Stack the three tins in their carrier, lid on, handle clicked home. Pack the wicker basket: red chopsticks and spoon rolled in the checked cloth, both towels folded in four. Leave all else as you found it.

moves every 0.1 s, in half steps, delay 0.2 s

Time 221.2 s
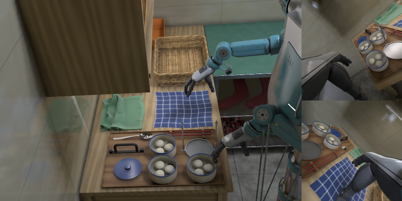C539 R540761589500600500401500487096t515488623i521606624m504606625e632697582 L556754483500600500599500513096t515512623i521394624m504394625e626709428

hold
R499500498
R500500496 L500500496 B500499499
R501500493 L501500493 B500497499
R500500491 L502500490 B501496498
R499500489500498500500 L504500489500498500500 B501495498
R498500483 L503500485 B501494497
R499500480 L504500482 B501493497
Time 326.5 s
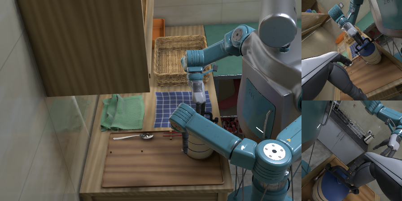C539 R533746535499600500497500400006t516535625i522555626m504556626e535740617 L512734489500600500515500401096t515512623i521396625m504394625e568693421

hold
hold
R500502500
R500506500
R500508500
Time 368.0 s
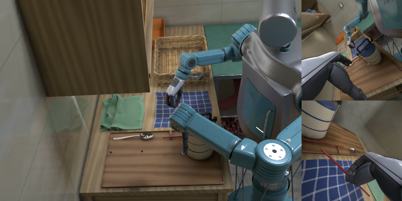C539 R510785599500600500418500442003t515538625i521556625m504556625e595745641 L512734489500600500515500401096t515512623i521396625m504394625e568693421

R489506534500536500500
R491512527502534499500
R494518522502532499500
R493522521500532500500
R493524521501532502500t500507497i499494498m500497498
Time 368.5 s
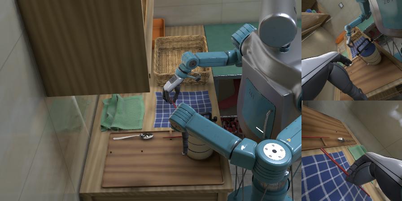C539 R507787608500600500404500471003t515538625i521556625m504556625e598750635 L512734489500600500515500401096t515512623i521396625m504394625e568693421

R493524519501530502500
R492524517500528500500
R495520512500518500500
R499518504
R500518500
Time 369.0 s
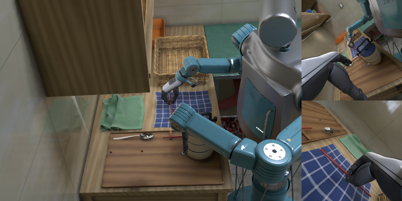C539 R505793613500600499400500498003t515537624i520555625m504555624e600755627 L512734489500600500515500401096t515512623i521396625m504394625e568693421

R500518500502500499500
R500516500
R500514500
R500510500
hold
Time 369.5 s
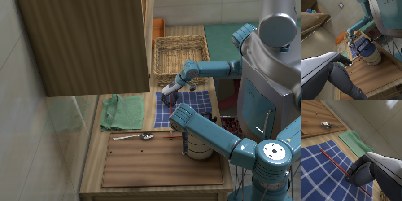C539 R505798613500600500400500499003t515537624i520555625m504555624e601756626 L512734489500600500515500401096t515512623i521396625m504394625e568693421

Rt501509498i500495498m500499500
hold
hold
hold
hold
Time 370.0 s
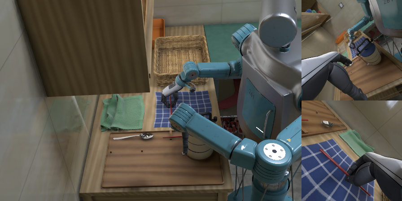C539 R506798613500600500400500499003t515538624i521556625m504556625e601756626 L512734489500600500515500401096t515512623i521396625m504394625e568693421

hold
hold
hold
hold
hold
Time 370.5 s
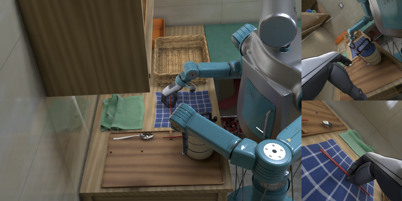C539 R506798613500600500400500499003t515538625i521556625m504556625e601756626 L512734489500600500515500401096t515512623i521396625m504394625e568693421

hold
hold
hold
hold
hold
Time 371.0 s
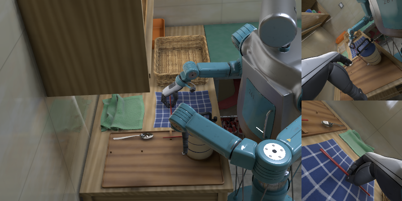C539 R506798613500600500400500499003t515538625i521556625m504556625e601756626 L512734489500600500515500401096t515512623i521396625m504394625e568693421

hold
hold
hold
hold
hold
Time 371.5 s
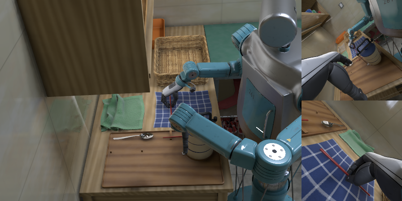C539 R506798613500600500400500499003t515538625i521556625m504556625e601756626 L512734489500600500515500401096t515512623i521396625m504394625e568693421

hold
hold
hold
R500504500
R500506500
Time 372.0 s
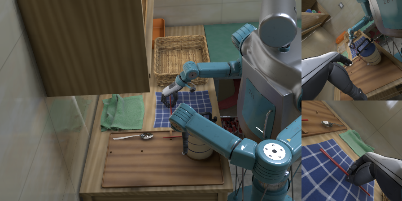C539 R506798613500600500400500499003t515538625i521556625m504556625e601756626 L512734489500600500515500401096t515512623i521396625m504394625e568693421

hold
hold
hold
Rt501507498i500496499
R500504500t501502499i500500499m500502500
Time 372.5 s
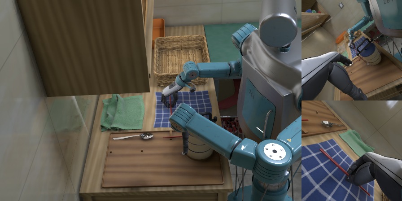C539 R506798613500600500400500499003t515538625i521556625m504556625e601756626 L512734488500600500515500401096t515512623i521396625m504394625e568693421

Rt501495500i500505500m500505501
Rt500493500i500507500m500506500
Rt500492500i500507500m500505500
Rt500492500m500504500
Rt500493501i501504501
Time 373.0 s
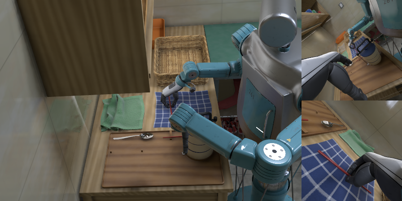C539 R505798613500600500400500499011t515535624i521561625m504561625e601756626 L512734489500600500515500401096t515512623i521396625m504394625e568693421

R500500500t500494501
R500484500t500497501i500503501
R500468500t501505499i500499500m500498500
R500460500t501510498i499495498m500497499
R500462500
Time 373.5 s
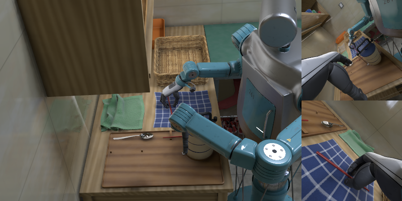C539 R505796613500600500400500499021t515528624i521565626m504564625e600756627 L512734489500600500515500401096t515512623i521396625m504394625e568693421

R500476500t499497501i500500501m500501501
Ri500502501m500502501
hold
R500500500i500501500
hold
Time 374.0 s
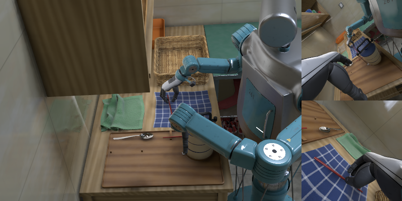C539 R506790613500600500400500499016t515531624i521562625m504563625e599755628 L512734489500600500515500401096t515512623i521396625m504394625e568693421

R503494489500490500500
R507486473500478500500e497492513
R509484466500470500500e495488518
R509484464500468500500
R507482465500468500500
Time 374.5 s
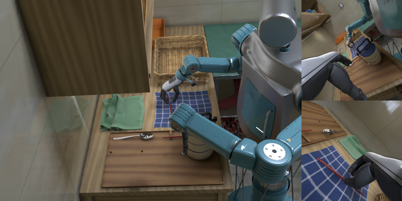C539 R506788609500600501401500489018t515530625i521563625m504563625e599753631 L512734489500600500515500401096t515512623i521396625m504394625e568693421

R507482465498470499500
R509482464498470499500
R509482464500468500500
R509482464500468500500
R509482464500468500500t500499500i500501500m500501500
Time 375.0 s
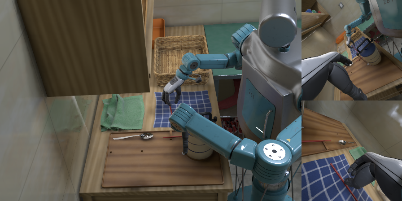C539 R509783600500600500408500461018t515530625i521563625m504563625e595749637 L512734489500600500515500401096t515512623i521396625m504394625e568693421

R506488463498468501500i500502500m500502500
R505496459494466502500
R505502459493464504500
R505504459495462504500
R505502457495464504500
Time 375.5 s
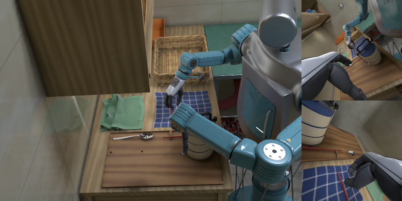C539 R510781590499600498424498435020t515529624i521565625m504565625e590746641 L512734489500600500515500401096t515512623i521396625m504394625e568693421

R503502458493464504500
R505502459493464504500
R505502459495464504500e466500497
R505502457495462504500e463504494
R505502457494462502500
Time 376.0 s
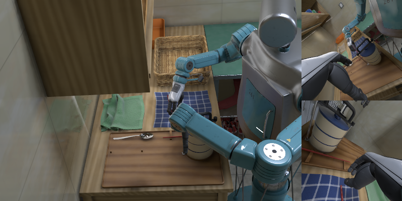C539 R512781578497600493450492414021t515529624i521565625m504565625e581744642 L512734489500600500515500401096t515512623i521396625m504394625e568693421

R503502460494464502500
R503502460493464504500
R504506462492470502500
R503512468492480500500
R504516470490484501500
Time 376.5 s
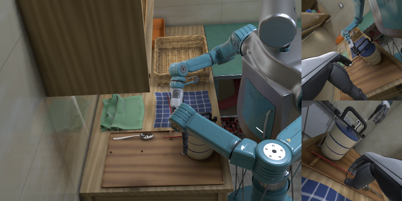C539 R513782567497599486482486403021t515529624i521565625m504565625e571745639 L512734489500600500515500401096t515512623i521396625m504394625e568693421

R503516472490486501500
R503516472490486501500
R503514472490486501500
R503510481494490502500
hold
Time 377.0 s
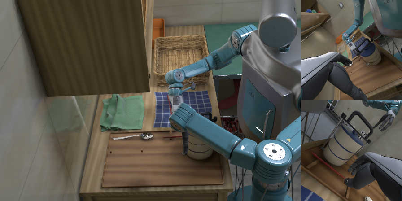C539 R514786559500597478497478403021t515529624i521565625m504565625e568749634 L512734489500600500515500401096t515512623i521396625m504394625e568693421

hold
hold
hold
hold
hold
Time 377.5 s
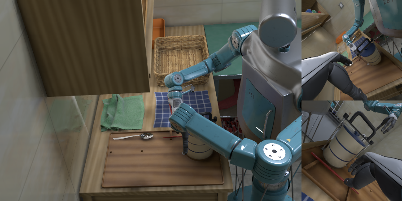C539 R514787557500597476500476403021t515529624i521565625m504565625e568750633 L512734489500600500515500401096t515512623i521396625m504394625e568693421

hold
hold
hold
hold
hold
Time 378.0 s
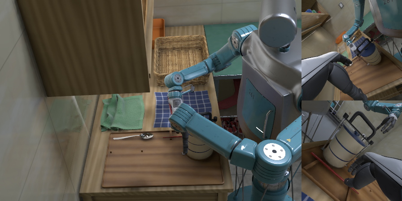C539 R514787557500597476500476403021t515529624i521565625m504565625e568750634 L512734489500600500515500401096t515512623i521396625m504394625e568693421

hold
hold
hold
hold
hold
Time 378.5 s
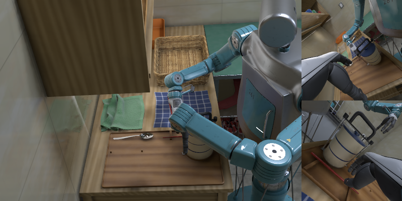C539 R514787557500597476500476403021t515529624i521565625m504565625e568750634 L512734489500600500515500401096t515512623i521396625m504394625e568693421

hold
hold
hold
hold
hold
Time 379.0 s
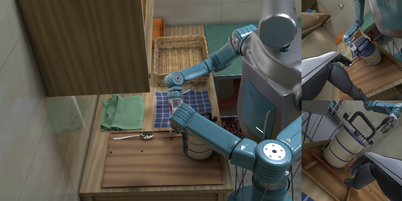C539 R514787557500597476500476403021t515529624i521565625m504565625e568750634 L512734489500600500515500401096t515512623i521396625m504394625e568693421

hold
hold
hold
hold
hold
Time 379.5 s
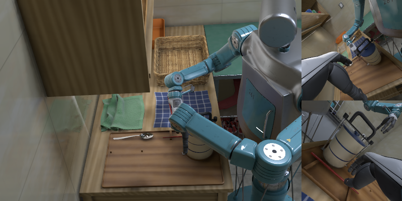C539 R514787557500597476500476403021t515529624i521565625m504565625e568750634 L512734489500600500515500401096t515512623i521396625m504394625e568693421

R499512498
R498524494
R500530492
R500528494t501501500i500498500m500498500
R501522496t501505499
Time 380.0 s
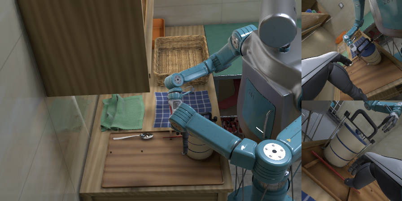C539 R514790556500597476500476403021t515529624i521565625m504565625e568751632 L512734489500600500515500401096t515512623i521396625m504394625e568693421

R500514500t500501500
R498510501
R500510500
R500510500t500499500
R500510500
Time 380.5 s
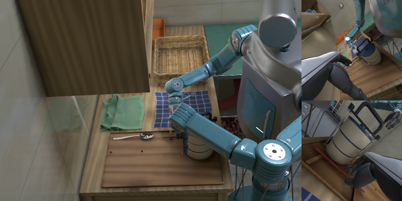C539 R514795556500597476500476403017t515531624i521563625m504563625e569752631 L512734489500600500515500401096t515512623i521396625m504394625e568693421

R500508500
hold
hold
Rt500504500i500495500m500495500
hold
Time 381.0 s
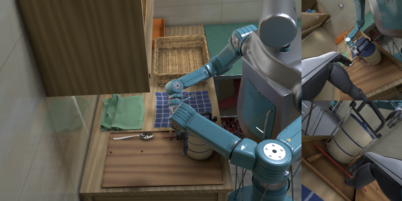C539 R514796556500597476500476403017t515531624i521563625m504563625e569753630 L512734489500600500515500401096t515512623i521396625m504394625e568693421

Rt500504500i500495500m500495500
Rt500504500i500495500m500495500
Ri500495500m500495500
Rt500504500i500494500m500495500
Rt500501499i500498499m500499499
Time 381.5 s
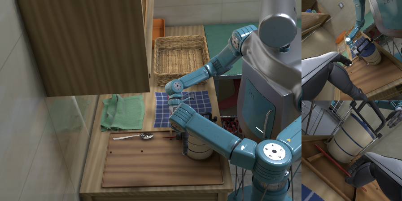C539 R514796556500597476500476403006t515536624i521557626m504556626e569753630 L512734489500600500515500401096t515512623i521396625m504394625e568693421

Rt500505498i500497498m500499498
Rt501508497i500496497m500498498
R500500500i500496498
hold
hold
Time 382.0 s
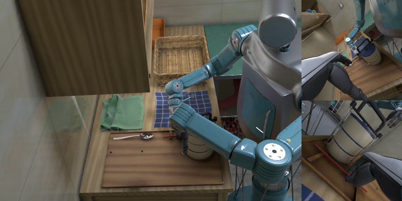C539 R514797556500597476500476403003t515537624i521555625m504555625e569753630 L512734489500600500515500401096t515512623i521396625m504394625e568693421

hold
hold
hold
hold
hold
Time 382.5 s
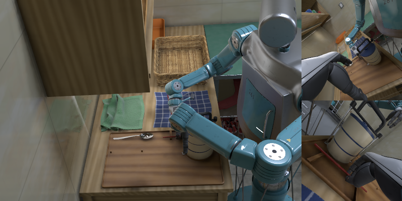C539 R514796556500597476500476403003t515537624i521555625m504555625e569753630 L512734489500600500515500401096t515512623i521396625m504394625e568693421

hold
R500494500
R501490502
R501488502
R501488502
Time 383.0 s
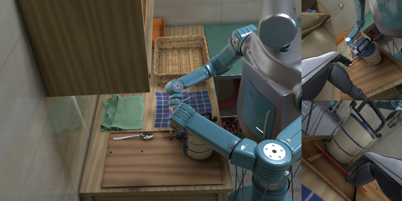C539 R514796556500597476500476403003t515537624i521555625m504555625e569752631 L512734489500600500515500401096t515512623i521396625m504394625e568693421

R499486502
R499486504
R500484515
R501480527
R501476535
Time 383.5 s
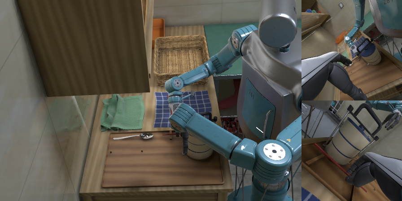C539 R514792557500597476500476403003t515537624i521555625m504555625e569751633 L512734489500600500515500401096t515512623i521396625m504394625e568693421

R501478533
R502488520
hold
R500500500
hold
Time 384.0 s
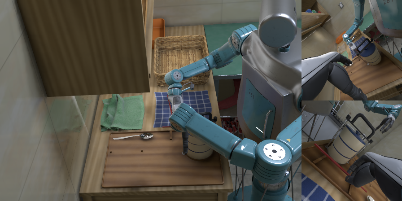C539 R514788564500597476500476403003t515537624i521555625m504555625e570747637 L512734489500600500515500401096t515512623i521396625m504394625e568693421

hold
R500500500
hold
hold
hold
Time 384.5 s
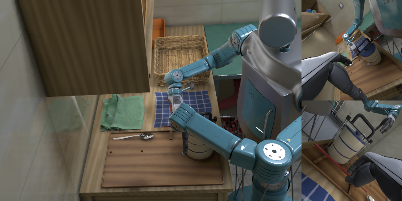C539 R514787564500597476500476403003t515537624i521555625m504555625e570747637 L512734489500600500515500401096t515512623i521396625m504394625e568693421

hold
hold
hold
hold
hold
